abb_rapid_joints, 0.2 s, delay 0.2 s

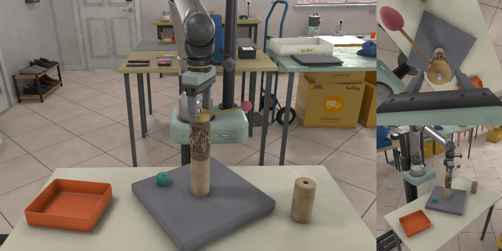R joints 43 15 51 103 -12 69 -51, 489 -1 302, 0 0 -100, 88 -47 0, 74. Torso joints 431. Base. Camera 1335 -32 641, -91 0 -41, 1 100 -2
MoveAbsJ [43.3,14.6,50.9,102.6,-12.2,68.8,-50.7], vmax, fine, tool0;
g_MoveTo 74.1;
Set_torso [430.7];
Set_base [0.0,0.0,0.0];

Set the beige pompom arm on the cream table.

MoveAbsJ [43.1,14.8,50.8,103.0,-12.4,68.1,-50.5], vmax, fine, tool0;
